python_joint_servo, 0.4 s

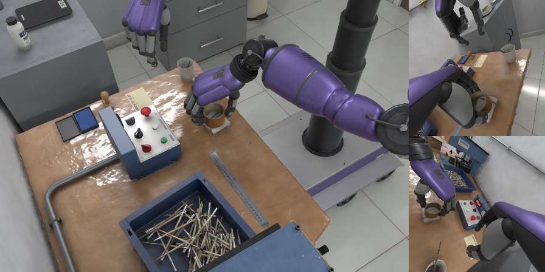R joints 88 56 -113 114 55 -34 35, 685 -285 211, 0 0 -100, 76 64 0, 36, tips 26 38 218, 27 125 219, 11 77 130, -17 71 115, -37 69 104. L joints 49 22 -86 105 20 -64 55, 595 -49 68, 0 0 -100, -82 58 0, 71, tips 26 -33 217, 37 -130 219, 7 -130 219, -21 -125 213, -48 -128 191. Torso joints 639. Camera 1043 774 1129, -27 -55 -79, -87 50 -5
right.servo_j([1.531, 0.985, -1.970, 1.986, 0.964, -0.593, 0.607])
right.gripper.move(0.036)
right.move_thumb(0.026, 0.038, 0.218)
right.move_index(0.027, 0.125, 0.219)
right.move_middle(0.011, 0.077, 0.130)
right.move_ring(-0.017, 0.071, 0.115)
right.move_little(-0.037, 0.069, 0.104)
left.servo_j([0.859, 0.392, -1.509, 1.833, 0.349, -1.111, 0.953])
left.gripper.move(0.071)
left.move_thumb(0.026, -0.033, 0.217)
left.move_index(0.037, -0.130, 0.219)
left.move_middle(0.007, -0.130, 0.219)
left.move_ring(-0.021, -0.125, 0.213)
left.move_little(-0.048, -0.128, 0.191)
torso.move(0.639)

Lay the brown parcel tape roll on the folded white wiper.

right.move_middle(0.010, 0.077, 0.129)
left.servo_j([0.840, 0.388, -1.512, 1.813, 0.328, -1.091, 0.955])
left.gripper.move(0.056)
left.move_thumb(0.026, -0.045, 0.216)
left.move_index(0.036, -0.121, 0.218)
left.move_middle(0.007, -0.125, 0.218)
